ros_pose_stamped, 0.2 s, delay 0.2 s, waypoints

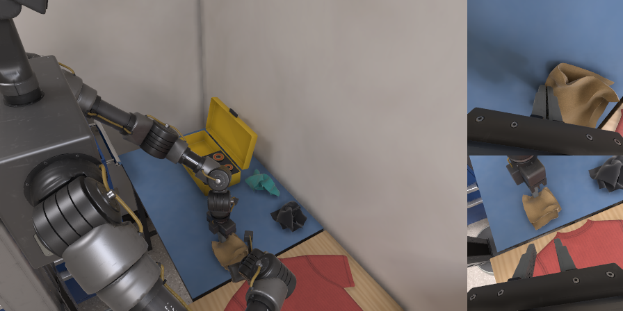R 433 -219 140, 18 50 -85, 97 -20 9, 34. L 474 -15 14, 4 -3 -100, 17 -98 3, 1. Base. Camera 88 -672 1072, 41 64 -65, 85 -52 3
right_pose: {position: {x: 0.4335, y: -0.2188, z: 0.1399}, orientation: {x: -0.738, y: -0.615, z: -0.240, w: 0.138}}
right_gripper: {position: 0.0345}
left_pose: {position: {x: 0.4744, y: -0.0151, z: 0.0142}, orientation: {x: 0.996, y: 0.086, z: 0.020, w: 0.016}}
left_gripper: {position: 0.0013}
base: {forward: 0.0000, left: 0.0000, turn_left: 0.000}

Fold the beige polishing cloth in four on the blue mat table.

right_pose: {position: {x: 0.4341, y: -0.2180, z: 0.1394}, orientation: {x: -0.737, y: -0.618, z: -0.236, w: 0.137}}
left_pose: {position: {x: 0.4740, y: -0.0137, z: 0.0141}, orientation: {x: 0.996, y: 0.084, z: 0.020, w: 0.011}}
left_gripper: {position: 0.0003}
base: {forward: 0.0001, left: 0.0000, turn_left: -0.001}
